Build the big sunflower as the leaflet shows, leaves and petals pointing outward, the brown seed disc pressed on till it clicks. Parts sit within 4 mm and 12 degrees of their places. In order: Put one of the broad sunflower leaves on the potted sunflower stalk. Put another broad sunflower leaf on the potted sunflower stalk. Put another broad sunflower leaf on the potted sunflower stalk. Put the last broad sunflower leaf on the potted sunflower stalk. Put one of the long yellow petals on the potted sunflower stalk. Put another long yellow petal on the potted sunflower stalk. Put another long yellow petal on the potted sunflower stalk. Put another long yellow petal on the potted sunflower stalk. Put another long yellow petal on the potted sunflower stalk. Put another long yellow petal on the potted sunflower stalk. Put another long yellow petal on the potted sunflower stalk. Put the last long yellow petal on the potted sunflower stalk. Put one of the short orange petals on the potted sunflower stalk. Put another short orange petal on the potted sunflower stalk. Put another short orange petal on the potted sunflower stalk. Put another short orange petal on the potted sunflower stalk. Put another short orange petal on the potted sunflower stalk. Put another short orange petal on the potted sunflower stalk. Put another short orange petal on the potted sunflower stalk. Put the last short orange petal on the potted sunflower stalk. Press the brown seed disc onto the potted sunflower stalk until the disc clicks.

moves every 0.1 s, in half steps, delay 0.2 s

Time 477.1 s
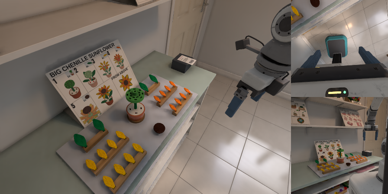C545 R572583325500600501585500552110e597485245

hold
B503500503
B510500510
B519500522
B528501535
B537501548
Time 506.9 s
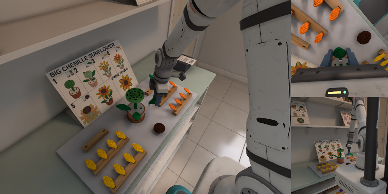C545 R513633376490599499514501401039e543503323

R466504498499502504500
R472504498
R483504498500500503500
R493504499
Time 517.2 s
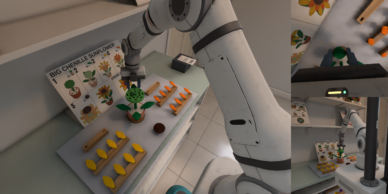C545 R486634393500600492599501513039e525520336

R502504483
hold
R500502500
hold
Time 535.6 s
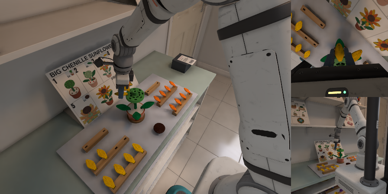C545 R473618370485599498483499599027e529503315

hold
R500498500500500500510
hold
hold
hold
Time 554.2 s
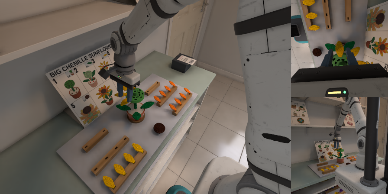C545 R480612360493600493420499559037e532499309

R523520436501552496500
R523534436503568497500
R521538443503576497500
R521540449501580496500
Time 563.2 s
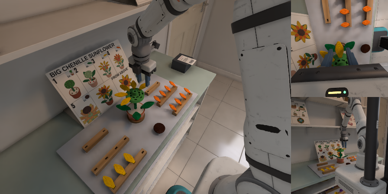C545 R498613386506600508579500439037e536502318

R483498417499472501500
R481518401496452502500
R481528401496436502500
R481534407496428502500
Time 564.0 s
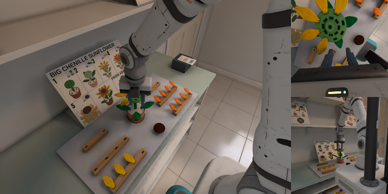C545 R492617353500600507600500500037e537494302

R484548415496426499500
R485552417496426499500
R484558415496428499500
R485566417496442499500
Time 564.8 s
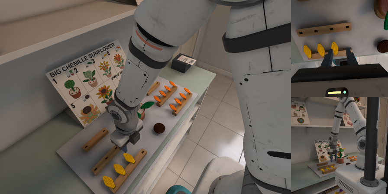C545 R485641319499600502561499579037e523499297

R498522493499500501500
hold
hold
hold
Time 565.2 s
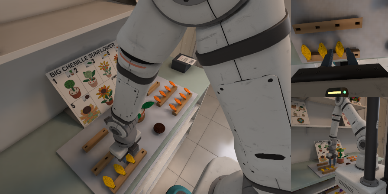C545 R484649315499600501561500580037e514504298

R500500500
hold
R501508499
R501520499
R501526499
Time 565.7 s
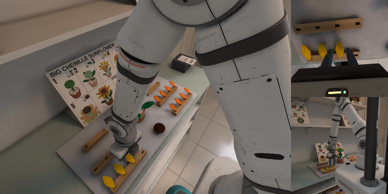C545 R484649315498600501561500580037e514504299

R500526500
R501516499
R501508499
hold
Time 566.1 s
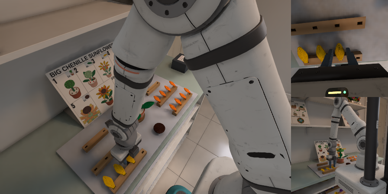C545 R484654315499600501561500580037e511507301

hold
hold
R501498501500500500463
hold
R500500500
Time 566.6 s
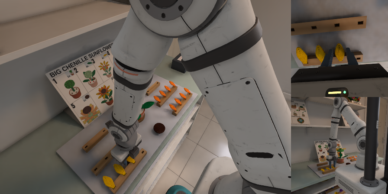C545 R485654315498600501561500580037e510507301

hold
R500496500
R500488500
R500476500
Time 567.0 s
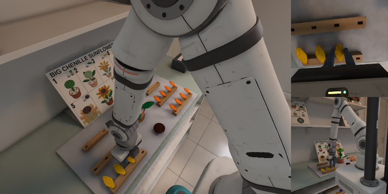C545 R485654315499600501561500580027e510507301

R500466500
R502458507500496500500
R503454523500492500500
R504452537501474501500
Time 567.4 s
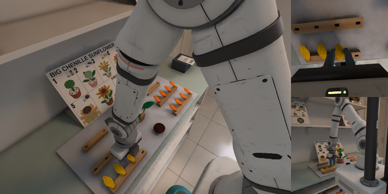C545 R485649315498600501560500580027e514504299

R505454544501448501500
R507458542501428501500
R505464538500420503500
R504468537500416503500
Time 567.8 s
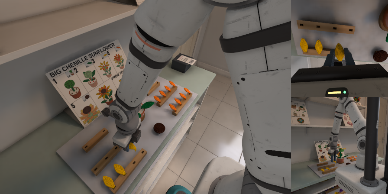C545 R486639323497600501538500593027e522499298

R504470534500414503500
R504468534500416503500
R505468535500416503500
R505470535499416501500
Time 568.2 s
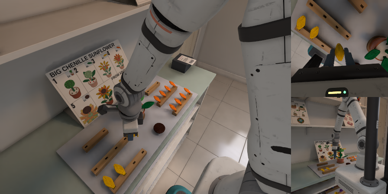C545 R486632330495600499479500598027e528496299

R505470535497414503500
R505470535497414503500
R508470535497416503500
R508470535499416501500
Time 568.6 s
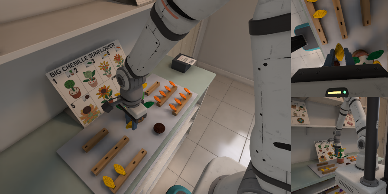C545 R488626337495600495427500568027e533495301

R507470537499416501500
R508468544497420500500
R508462555497430500500
R510462559497450500500
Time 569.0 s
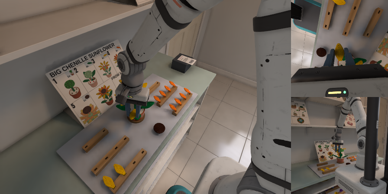C545 R489620345498600492401499515027e535495303

R508472555499476501500
R507486539
R503498520
R502502507
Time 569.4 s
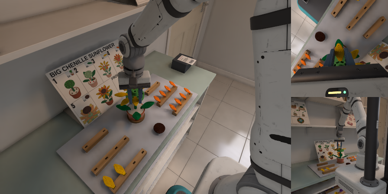C545 R491613356500600490401499486027e536496306

R500502500
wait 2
R501502499500498500500
R501506496499496499500
R501508496
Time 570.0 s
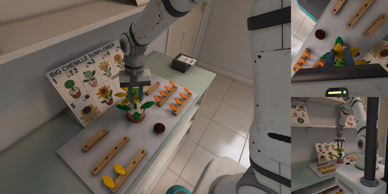C545 R491613358500600490401499486027e536497308

R500510497
R501510499
R500508500
R499506501
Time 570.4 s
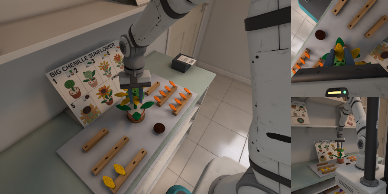C545 R491615357501599490401500484027e535497308

R500508500
hold
R503508500
R501510499
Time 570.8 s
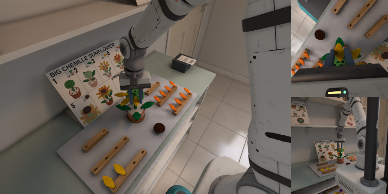C545 R491616357501599490401500484027e535498309

R500512500
R499508499
hold
hold
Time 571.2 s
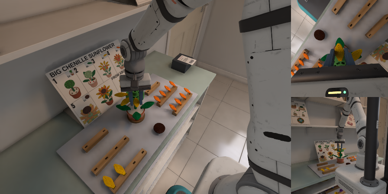C545 R491618357501599490401500484027e534498310

R500500500500500500510
hold
hold
hold
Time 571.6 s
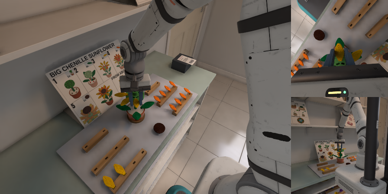C545 R491619357501599490401500484027e534498310

R500498500
R500492500
R500482500
R500470500
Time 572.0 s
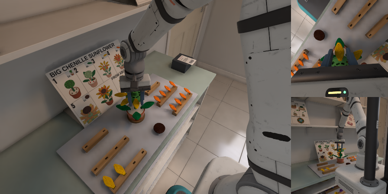C545 R491619357501599490401500484037e534499310

R501464499
R498472487
R492486470500502500500
R485506452501520499500
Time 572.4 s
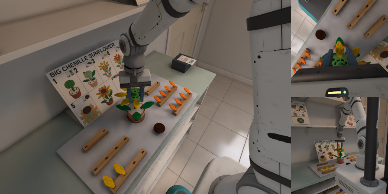C545 R491613357501599490401500484037e536497308

R482522438501542499500
R483530440501562499500
R485530447503572500500
R486528454503578500500
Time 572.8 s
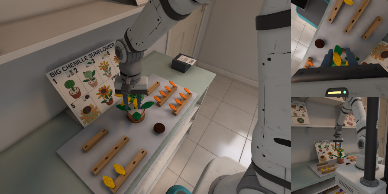C545 R488615347500600490400500504037e536495303

R488528455503580500500
R486528456503582497500
R486528456503582497500
R488530458503582497500
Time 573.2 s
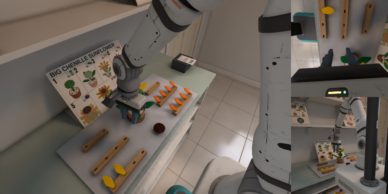C545 R485621337496600494417500557037e535494299

R489530456503580497500
R491530458501580499500
R488530458501580499500
R489530459500582497500
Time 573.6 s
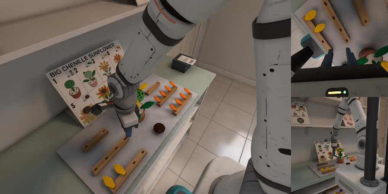C545 R483627328495600498462500592037e531495297

R491530458500582497500
R489532456500582497500
R489536454500580497500
R486546445500566497500
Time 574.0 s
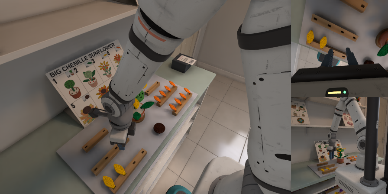C545 R480634319497600501519500598037e526496295

R484554438499550499500
R486552445500528500500
R489542462500512500500
R495526479
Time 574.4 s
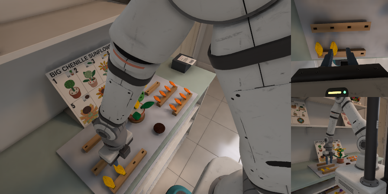C545 R477644308499600501558500581037e516501292

R497514492
hold
hold
hold
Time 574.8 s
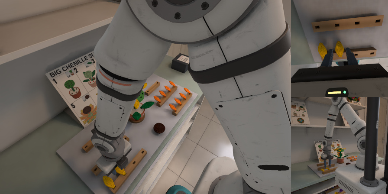C545 R476649304499600502560499580037e510504291

R500512500
R500526500499500501500
R500528500
R500522500
R501512499500498500500
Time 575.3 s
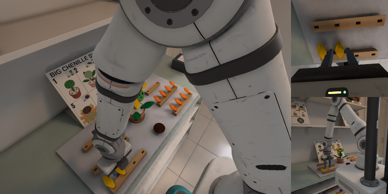C545 R476651304498600501560500580037e508506292

hold
hold
hold
R500498500500500500463
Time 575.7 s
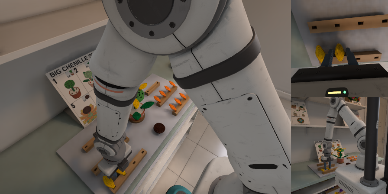C545 R476654304498600501560500580037e506508293

hold
hold
hold
R500496500
R500488500
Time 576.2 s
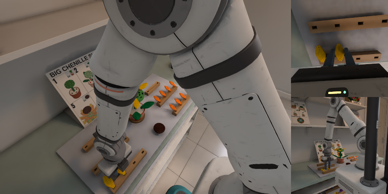C545 R476654304498600501560500580027e506508293

R500476500
R500466500
R504450507500502500500
R507432518500506500500
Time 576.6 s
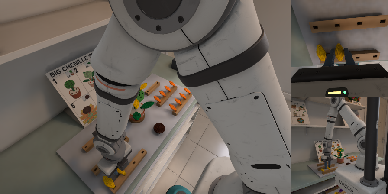C545 R476652304498600501560500580027e508506292

R514422535500522500500
R520422552501546501500
R523432563503566500500
R524444562503576500500
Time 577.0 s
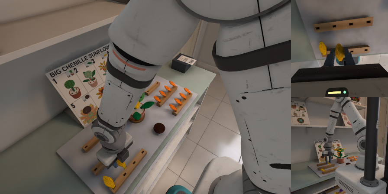C545 R478639308498600501565501576027e519499290

R521454559503578500500
R521458559503580500500
R524462562504580498500
R524464562504580498500
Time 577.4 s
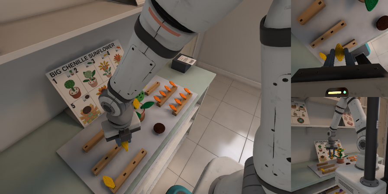C545 R482626320498600503594501535027e531493291

R525466560504580498500
R526466563504580498500
R527470564504580498500
R526472566504580498500
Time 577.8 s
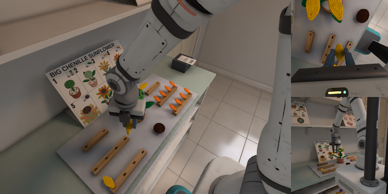C545 R487619333501600505597500478027e537492293

R527474564504582498500
R527476564503582497500
R528476569503578497500
R531478577503576497500
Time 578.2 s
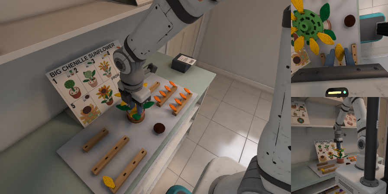C545 R493613346505600505569501428027e539492296

R536486587501562496500
R539496595501540496500
R533510584501520499500
R523522557
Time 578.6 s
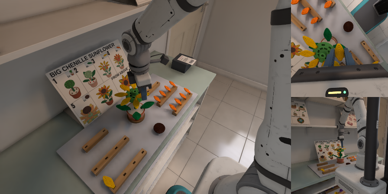C545 R500608362509600502523500403027e540494303

R512526528
R503518508
R499508501
hold
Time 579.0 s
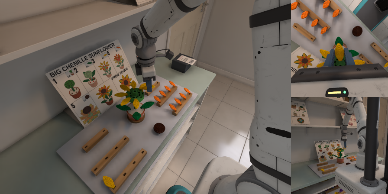C545 R505612375510600502514500401027e539498312

R500500500
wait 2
R501502499
R503506500501500496500
R503510500
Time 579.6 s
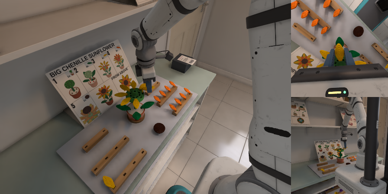C545 R505613375509600502515501401027e539498313

R501512501
R500510500
R500508500
R499508499
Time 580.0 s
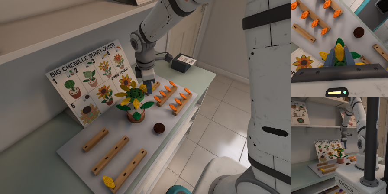C545 R505615375511599503515501401027e538499313

R500506500
R501506501
R501508501
R500510500
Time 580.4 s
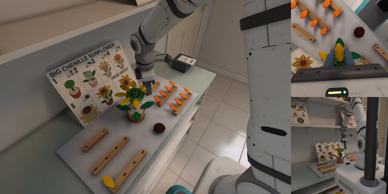C545 R505616375511599503515501401027e537499314

R501512499
hold
hold
R500500500499500499510
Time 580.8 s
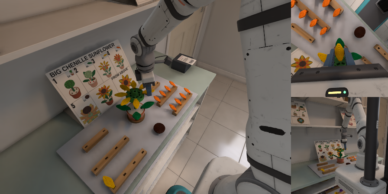C545 R505619375511599503515501401027e537500315

hold
hold
hold
hold
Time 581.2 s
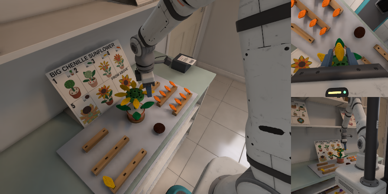C545 R505619375512599502515500401037e536500315

R500494500
R500486500
R500472500
R500462500
R496460490
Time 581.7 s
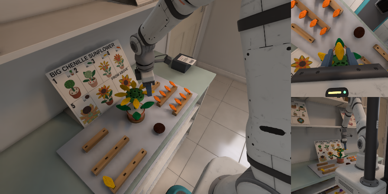C545 R505617375512599502515500401037e537500315

R488466472
R478478445500488500500
R464494422501472501500
R460510412500452503500
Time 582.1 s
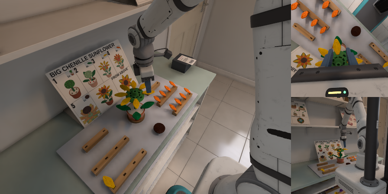C545 R503609371512599502515500401037e539497310

R461518416497436503500
R467520424497428503500
R469522429497424503500
R467522430496422502500
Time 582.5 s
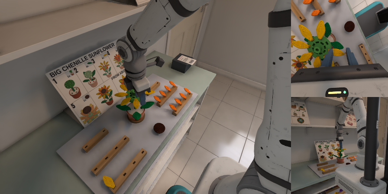C545 R495611354509599506550501414037e538493301

R469524431494422503500
R469526431494424503500
R470526433496424502500
R469528431494424500500
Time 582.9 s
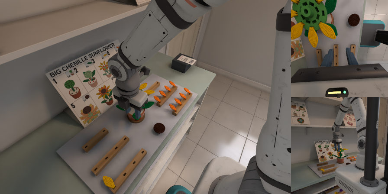C545 R489616340503600508588501453037e537492295

R469530431494424500500
R470532433494424500500
R473532433494422500500
R472534434494422500500
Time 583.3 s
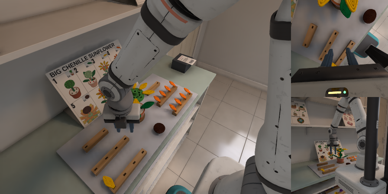C545 R482622326500600506600500506037e533493292

R472536434496424499500
R470542430496428499500
R467550422497434500500
R466558420497450500500
